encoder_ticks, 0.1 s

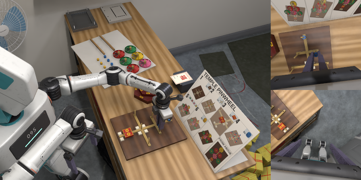R joints 121 7 -87 86 -59 98 -98, 372 32 236, 0 0 -100, 0 -100 0, 128. L joints 83 50 -66 67 78 -105 62, 550 413 75, 0 0 -100, 74 -67 0, 17. Torso joints 258. Base. Camera 782 -337 1160, -31 62 -73, 90 44 0
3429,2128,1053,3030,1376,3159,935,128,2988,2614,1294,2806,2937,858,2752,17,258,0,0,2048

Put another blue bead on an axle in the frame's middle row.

3429,2128,1052,3031,1376,3159,935,128,2958,2619,1295,2813,2932,886,2753,0,258,0,0,2048
